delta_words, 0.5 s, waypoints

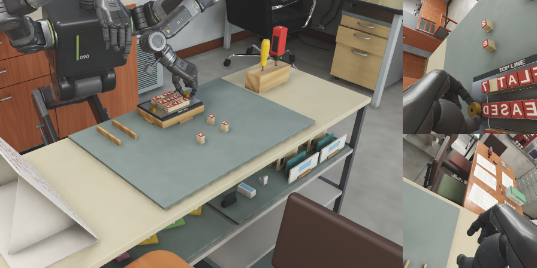R -195 471 1191, 0 100 0, 54 0 -84, 21, tips 15 22 124, 15 72 126, 6 43 74, -10 40 66, -22 39 60. L -19 729 1467, 10 94 33, -96 0 28, 9, tips 16 -30 124, 15 -64 125, 6 -44 71, -10 -40 63, -21 -39 57. Base. Camera 793, 2 52 85, 100 -4 0

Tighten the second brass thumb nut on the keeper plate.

R right 1 away 1 tipaway 0 open 1t500500500i500500500m501500499r500500500l500500500 L left 1 away 1 cw 64 close 9t501483495i503518494m500500495r500499495l500499497 B500500500
